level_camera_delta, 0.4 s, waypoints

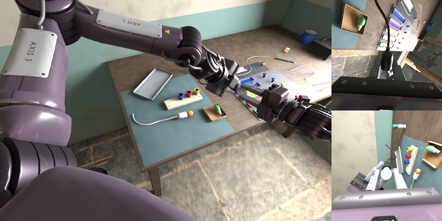R 274 386 399, -54 22 81, 17 97 -15, 33. L 247 391 430, 69 65 30, 46 -72 52, 27. Camera 615, 0 78 63, 100 0 0

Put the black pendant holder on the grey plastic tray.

R499500499554479423500 L500500500500500500473
